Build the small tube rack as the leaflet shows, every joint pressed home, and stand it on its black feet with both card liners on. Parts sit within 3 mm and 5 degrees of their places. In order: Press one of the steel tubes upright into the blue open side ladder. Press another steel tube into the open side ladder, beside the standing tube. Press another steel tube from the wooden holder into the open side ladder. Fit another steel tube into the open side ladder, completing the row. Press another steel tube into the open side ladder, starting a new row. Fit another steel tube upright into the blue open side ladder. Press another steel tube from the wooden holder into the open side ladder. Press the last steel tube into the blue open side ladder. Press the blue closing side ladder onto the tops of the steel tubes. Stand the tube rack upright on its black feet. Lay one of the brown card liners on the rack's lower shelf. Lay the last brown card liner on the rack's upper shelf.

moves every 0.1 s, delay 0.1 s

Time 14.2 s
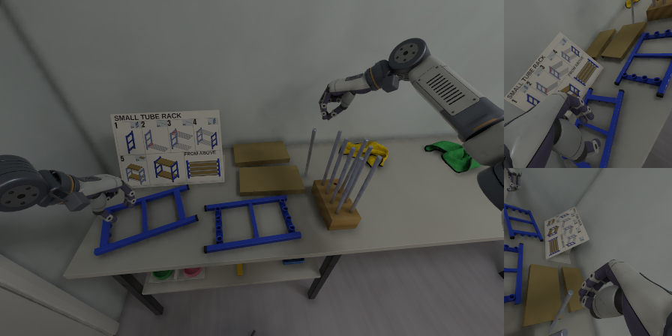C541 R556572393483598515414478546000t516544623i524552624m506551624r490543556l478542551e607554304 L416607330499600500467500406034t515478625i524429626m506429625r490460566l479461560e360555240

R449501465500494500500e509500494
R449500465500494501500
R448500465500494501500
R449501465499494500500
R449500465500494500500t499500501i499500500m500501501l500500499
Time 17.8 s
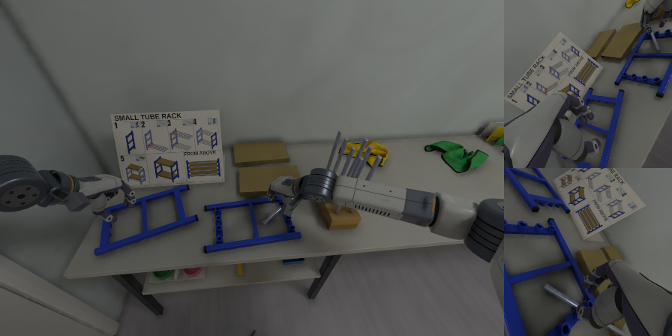C541 R523638363501599515433490573026t515526624i524567626m506567625r490540566l478539559e610577297 L415607330499600500467500406034t515478625i524429626m506429625r490460566l479461560e360555240

R500523502
R500522503
R499520503
R500518502
R500516502501501499500
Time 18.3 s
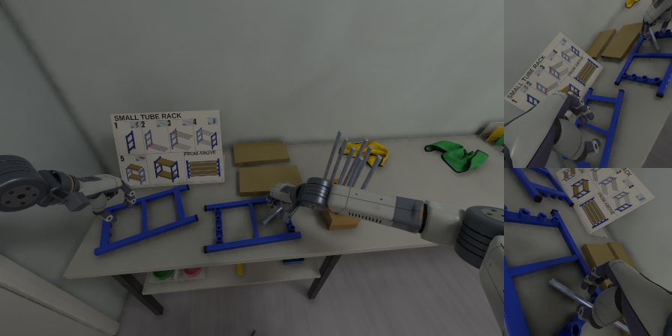C541 R523648364501599514433490573026t515526624i524567626m506567625r490540566l478539559e608582297 L415607330499600500467500406034t515478625i524429626m506429625r490460566l479461560e360555240

R500514502
R499509501500500500500
hold
hold
hold
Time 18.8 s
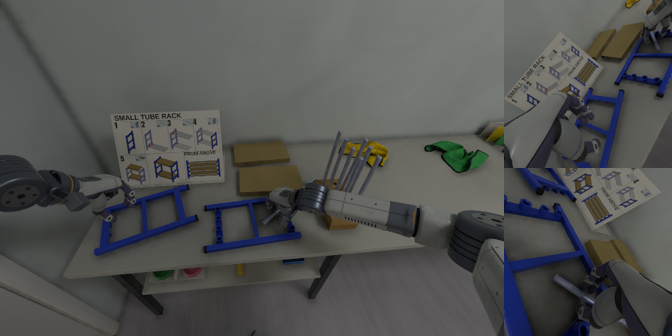C541 R523653365501599515433490573026t515526624i524567626m506567625r490540566l478539559e606585297 L415607330499600500467500406034t515478625i524429626m506429625r490460566l479461560e360555240

Rt500505500i500494500m500495500
hold
Rt500505500i500494500m500495500
Rt500504500i500494500m500495500
Rt500504500i500494500m500495500
Rt500504500i500493500m500495500
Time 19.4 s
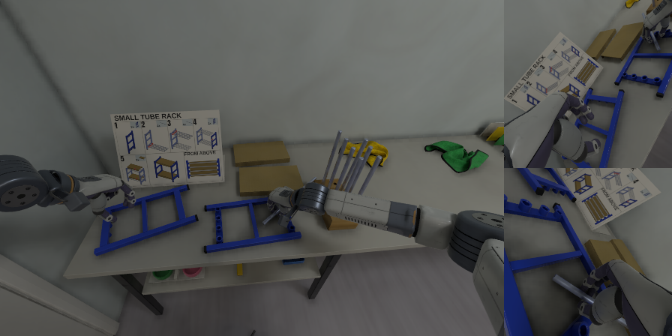C541 R523653365501599515433490573012t516533624i524559626m506560626r490540566l478539559e606585297 L415607330499600500467500406034t515478625i524429626m506429625r490460566l479461560e360555240

Rt499502500i500496500m500494500
Rt500506498i499495498m500497498
Rt502519493i497490495m500492495r500501498l501500498
Rt504531486i496485493m499488492r500500497
Rt504533484i496484492m499486492r500500497l501500497
